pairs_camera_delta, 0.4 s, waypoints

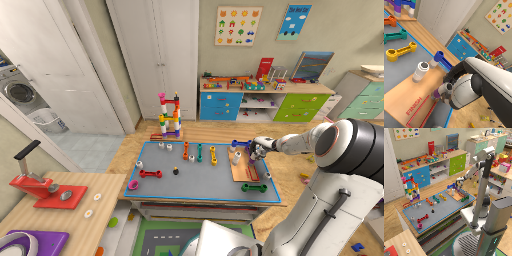R 417 179 870, 0 74 68, -14 -67 73, 30, tips 22 42 176, 34 94 178, 9 93 177, -15 60 80, -31 60 73. Base. Camera 1634, 0 -74 -68

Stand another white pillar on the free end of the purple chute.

position x=+0 y=+5 z=+5 grip=-15 thumb thumb_x=+0 thumb_y=+7 thumb_z=-2 index index_x=+0 index_y=-4 index_z=-1 middle middle_x=+0 middle_y=-3 middle_z=-1 ring ring_x=+0 ring_y=+0 ring_z=+0 little little_x=+1 little_y=+0 little_z=+0 | base forward=+0 left=+0 turn_left=+0.0
